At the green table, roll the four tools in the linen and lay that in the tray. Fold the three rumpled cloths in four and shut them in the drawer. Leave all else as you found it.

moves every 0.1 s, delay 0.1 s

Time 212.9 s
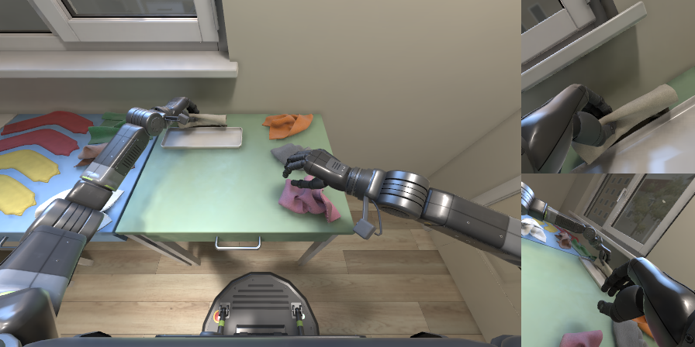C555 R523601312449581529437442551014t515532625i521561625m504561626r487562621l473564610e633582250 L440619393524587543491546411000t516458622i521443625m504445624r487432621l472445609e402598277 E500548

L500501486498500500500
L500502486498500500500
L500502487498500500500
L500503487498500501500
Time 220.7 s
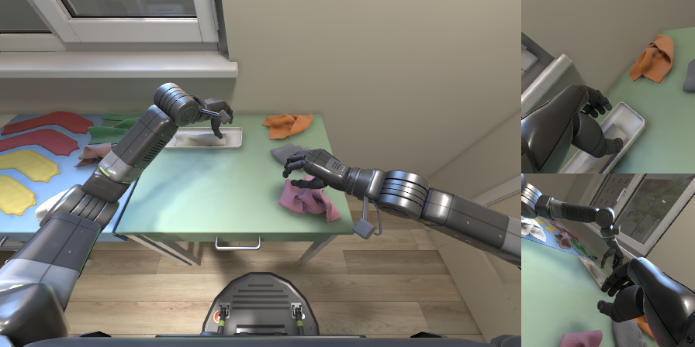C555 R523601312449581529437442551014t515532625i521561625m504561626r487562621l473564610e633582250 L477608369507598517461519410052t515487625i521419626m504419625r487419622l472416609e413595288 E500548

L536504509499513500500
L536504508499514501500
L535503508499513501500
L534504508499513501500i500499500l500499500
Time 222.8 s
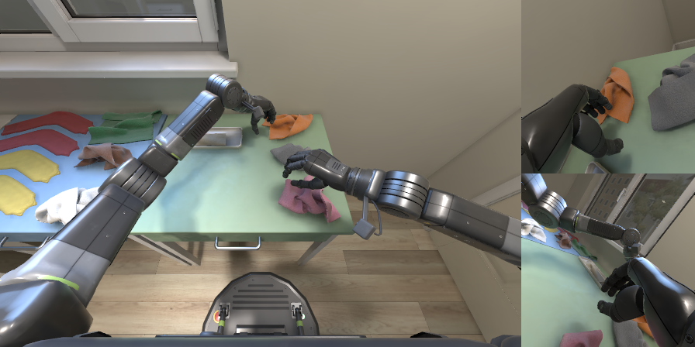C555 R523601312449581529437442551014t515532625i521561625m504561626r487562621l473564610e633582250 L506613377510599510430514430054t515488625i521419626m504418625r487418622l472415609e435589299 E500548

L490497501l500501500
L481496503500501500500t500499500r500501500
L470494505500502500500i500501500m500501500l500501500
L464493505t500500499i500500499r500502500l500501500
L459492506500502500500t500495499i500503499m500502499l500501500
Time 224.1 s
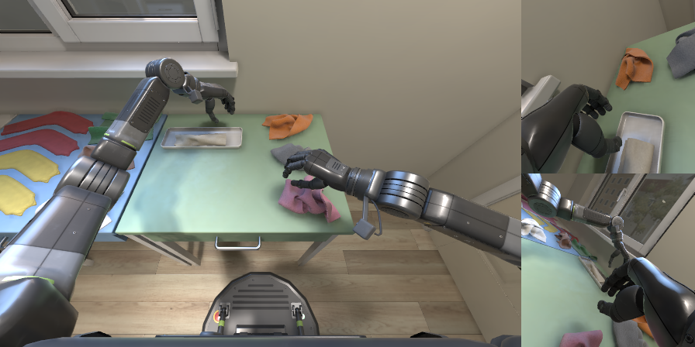C555 R523601312449581529437442551014t515532625i521561625m504561626r487562621l473564610e633582250 L467606384510599509425514435047t515484624i521422625m504422625r487422622l473420609e417583296 E500548

L483496502500501500500t500499500i500501500
L491497501
hold
L500499499
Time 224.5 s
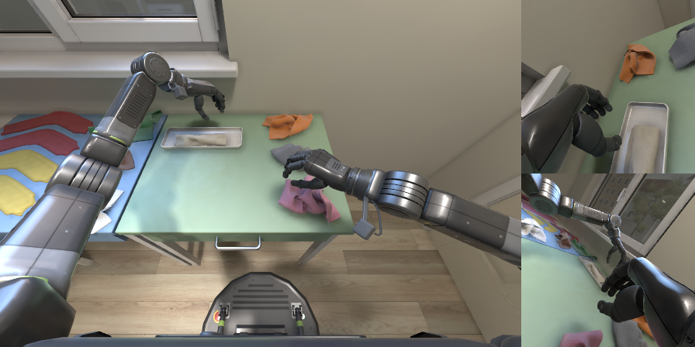C555 R523601312449581529437442551014t515532625i521561625m504561626r487562621l473564610e633582250 L461605385511599509424514436045t515483624i521423625m504423625r487422622l473420609e416582296 E500548

hold
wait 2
R498498499498500502500
R496497499496500504500
R493495499493501508500
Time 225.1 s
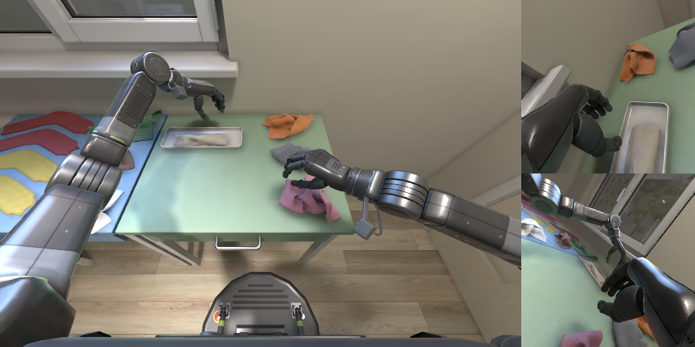C555 R523600312447580528438441553014t515532625i521561625m504561626r487562621l473564610e633582251 L461605385511599509424514436045t515483624i521423625m504423625r487422622l473420609e416582296 E500548

R491493499490501511500
R489491498486501514500e497504506
R487487499483502517500e496504507 Le498497500
R485484500479502521500e494506508
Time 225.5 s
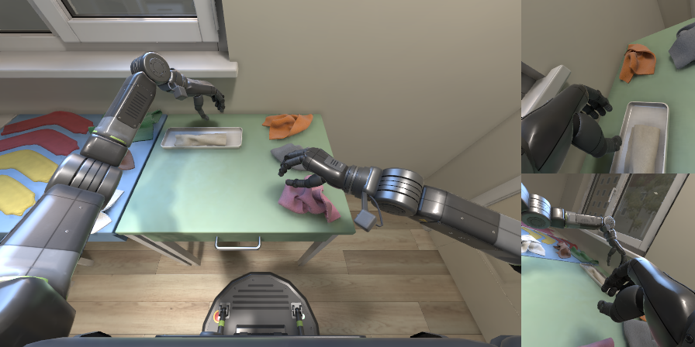C555 R519597311435574517449441563014t515532625i521561625m504561626r487562621l473564610e631584253 L462605385511599509424514436045t515483624i521423625m504423625r487422622l473420609e416581296 E500548

R484481501476502524500e493508509
R484478502473501526500e492509510
R485474505469501529500e491510511
R487469508466501532500e490510512
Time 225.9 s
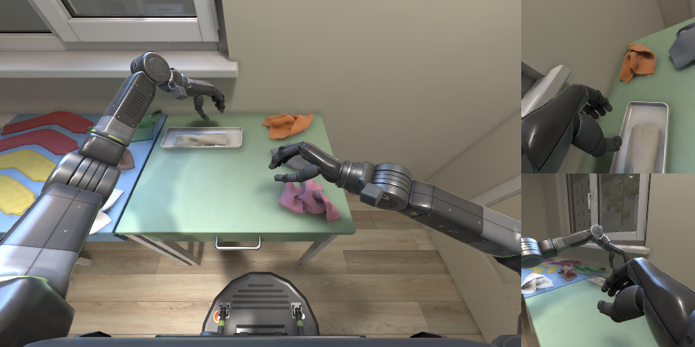C555 R512589311414551496468453583014t515532625i521561625m504561626r487562621l473564610e628587256 L461606385511599509424514436045t515483624i521423625m504423625r487422622l473420609e416581296 E500548

R489468512464500534500e489510513
R492465516461499536500e487510514
R495464522459498539500e486510515
R499465526456497541500e485511515
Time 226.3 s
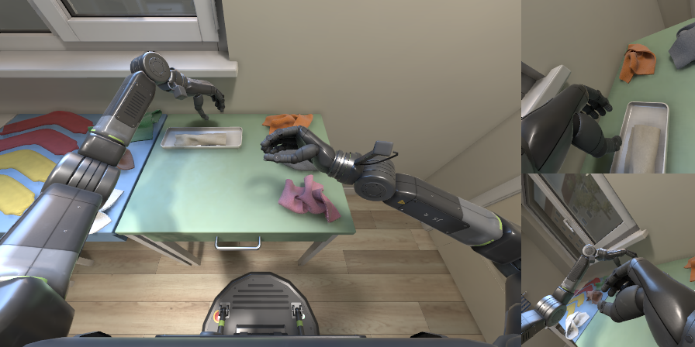C555 R507574316402498482482491598014t515532625i521561625m504561626r487562621l473564610e623591262 L462605385511599509424514436045t515483624i521423625m504423625r487422622l473420609e416581296 E500548

R504467532455496542500e483511516
R508470537454495544500e482511516
R512475542453494546500e481510517
R514483545453493547500e481509517
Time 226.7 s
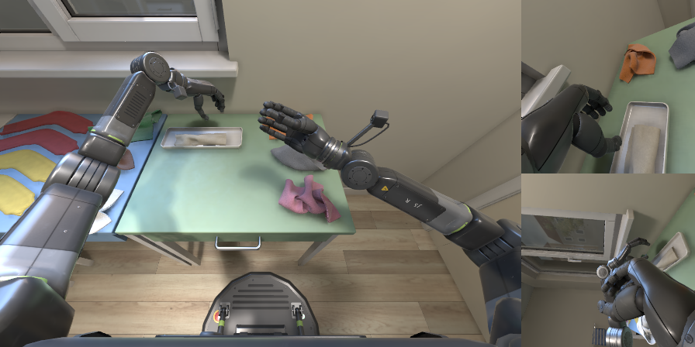C555 R510558331423436498467537587014t515532625i521561625m504561626r487562621l473564610e616595268 L462605385511599509424514436045t515483624i521423625m504423625r487422622l473420609e416581296 E500548

R516491548453492549500e480507517
R516499549453492551500e479506517
R516507549454493552500e478506517
R515514548455494553500e478505518
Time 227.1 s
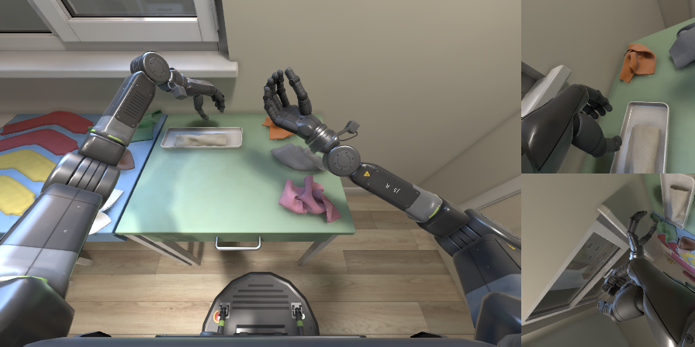C555 R518555353477414546427546550014t515532625i521561625m504561626r487562621l473564610e608598275 L462605385511599509424514436045t515483624i521423625m504423625r487422622l473420609e416581295 E500548

R514521545458495554500e477503518
R513526542460498555500e477502518
R511529537462501555500e476500517
R510532533464505555500e475499517
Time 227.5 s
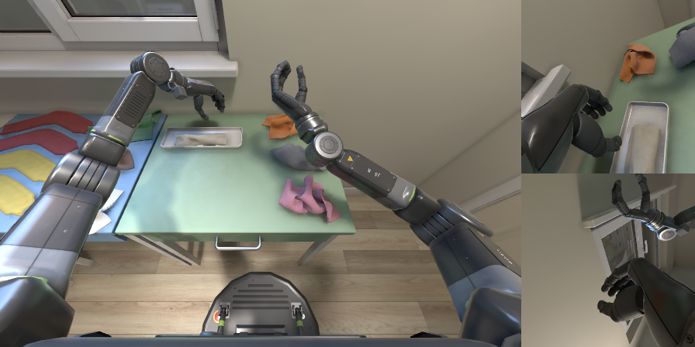C555 R526566373526457587405502530014t515532625i521561625m504561626r487562621l473564610e599599282 L462605385511599509424514436045t515483624i521423625m504423625r487422622l473420609e416581295 E500548

R510532528467509555500e475497517
R509532522470513553500e476496517
R509530516472517551500e476493517
R508528509474520547500e477492516
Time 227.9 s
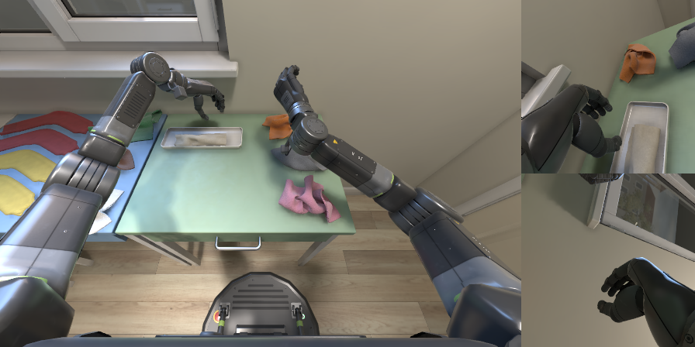C555 R530582384545527585428454552014t515532625i521561625m504561626r487562621l473564610e589598288 L462606385511599509424514436045t515483624i521423625m504423625r487422622l473420609e416581295 E500548

R507526503476523545500e477491515
R504522497478524540500e478490515
R502518493480524534500e480490513
R500515489482524529500e481490512
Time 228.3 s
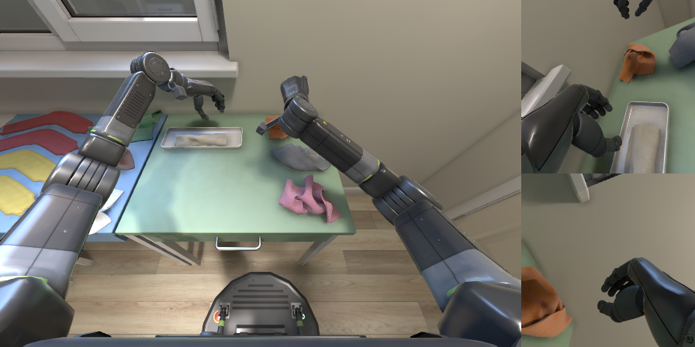C555 R532594384535576555481449584014t515532625i521561625m504561626r487562621l473564610e581594294 L462606385511599509424514436045t515483624i521423625m504423625r487422622l473420609e416581295 E500548

R498513487484523525500e482490510
R497509486486521521500e484491509
R496507485487519517500e486491508
R496505485488517514500e487492507
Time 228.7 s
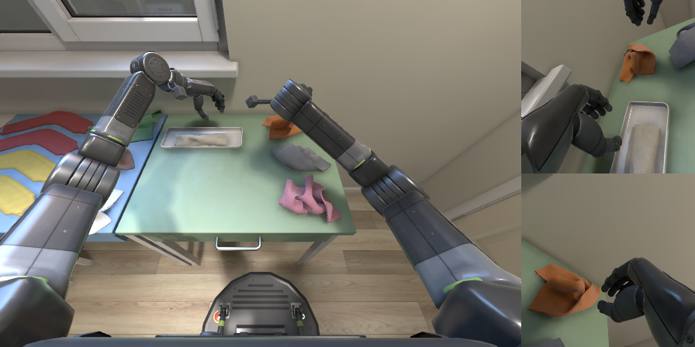C555 R531601378518595527523469592014t515532625i521561625m504561626r487562621l473564610e575591297 L462605385511599509424514436045t515483624i521423625m504423625r487422622l473420609e416581295 E500548

R496503486490515511500e489493506
R497502488492512509500e491494504
R497501490494510507500e493495503
R498499493495507504500e494496503
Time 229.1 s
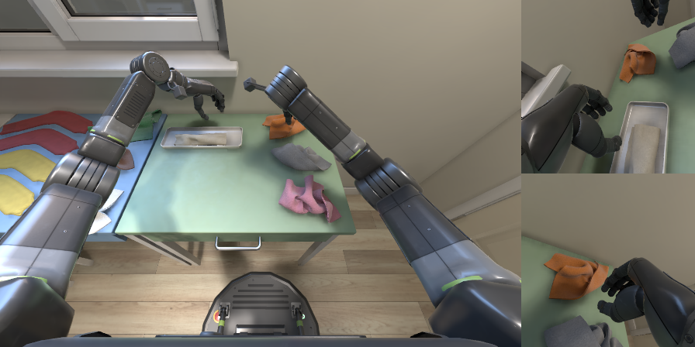C555 R529603373507599511545487588014t515532625i521561625m504561626r487562621l473564610e571588299 L462605384511599509424514436045t515483624i521423625m504423625r487422622l473420609e416581295 E500548

R499500495497504502500e496498502
hold
hold
R501499498500500500500
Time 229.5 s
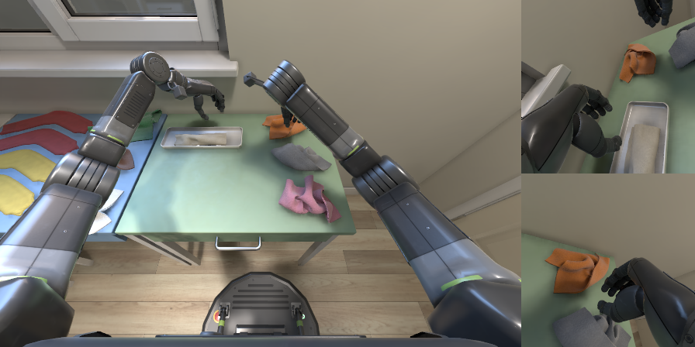C555 R528603371504600508550491586014t515532625i521561625m504561626r487562621l473564610e570588299 L462605384511599509424514436045t515483624i521423625m504423625r487422622l473420609e416581295 E500548

hold
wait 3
R502498499
hold
hold
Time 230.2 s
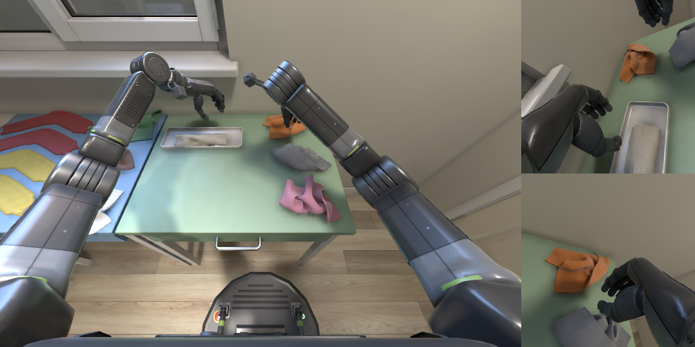C555 R528603371505600507550491586014t515532625i521561625m504561626r487562621l473564610e571588299 L462605384511599509424514436045t515483624i521423625m504423625r487422622l473420609e416581295 E500548

R501499499
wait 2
R499503503500502501500t500498500i500502501m500502500r500502500l500502500
R498508507499503501500
R495513511498505501500t500496500i500504500m500504500r500504500l500504500
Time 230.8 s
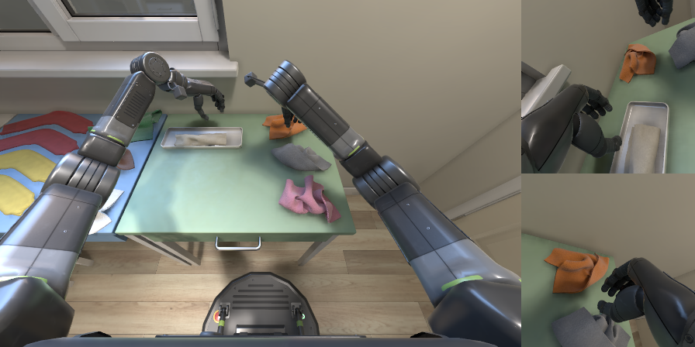C555 R528604372504600507551492586016t515531625i521563626m504562626r487563621l473565610e569588300 L462605384511599509424514436045t515483624i521423625m504423625r487422622l473420609e416581295 E500548

R494515514498507501500t500499500i500501500m500501500r500501500l500501500
R493517516498508502500t500494500i500505500m500505500r500505500l500505499
R494518517498508502500t500499500i500501500m500501500r500501500l500501500
R494518516498507502500t500494500i500506500m500506500r500506500l500506500
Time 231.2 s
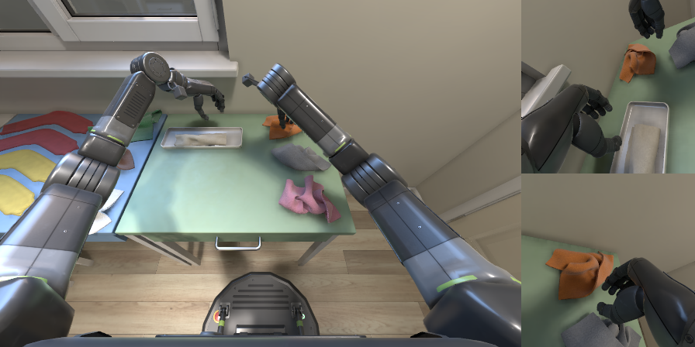C555 R525611378503600503559496581024t515527625i521566626m504567626r487567621l473569609e561586301 L462605384511599509424514436045t515483624i521423625m504423625r487422622l473420609e416581295 E500548

R494517516498507502500t500499500i500501500m500501500r500501500l500501500
R494517515498507502500t500494500i500506500m500506500r500506500l500506500e477484505
R494518515498507502500t500499500i500500499m500501500r500501500l500501500e476480505
R495519513499507502500t500494500i500505500m500505500r500506500l500505500e476479504
